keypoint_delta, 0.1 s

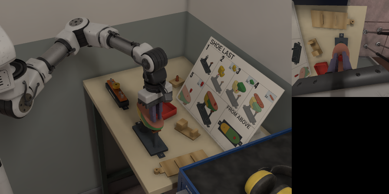R 30 785 959, 3 100 -1, -77 2 -63, 14. Base. Camera 930, 0 59 81, 100 1 0

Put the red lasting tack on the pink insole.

R499501502506500505491500492 B500500500
